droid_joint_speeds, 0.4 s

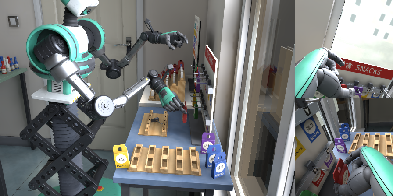R joints 39 1 -54 88 -32 -106 143, 566 -36 117, 74 5 -67, 5 -100 -1, 30, tips 15 15 124, 14 77 125, 7 45 62, -10 42 56, -22 42 51. L joints 22 37 2 129 49 -51 60, 533 164 383, 45 -79 -40, -87 -31 -38, 39, tips 15 -9 125, 14 -84 126, 6 -43 74, -10 -40 66, -22 -40 59. Torso joints 255. Base. Camera 527 -1213 583, -11 94 -33, 99 11 0

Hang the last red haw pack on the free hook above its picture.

[0.18, -0.07, -0.07, -0.26, 0.14, 0.01, 0.12, 0.84, 0.000, 0.000, 0.000, 0.000, 0.000, 0.000, 0.000, 0.000, 0.000, 0.000, 0.000, 0.000, 0.000, 0.000, 0.000, -0.41, -0.21, 0.16, -0.18, -0.29, 1.08, -0.59, 0.58, 0.000, 0.000, 0.000, 0.000, 0.000, 0.000, 0.000, 0.000, 0.000, 0.000, 0.000, 0.000, 0.000, 0.000, 0.000, -0.002, 0.000, 0.000, 0.000]
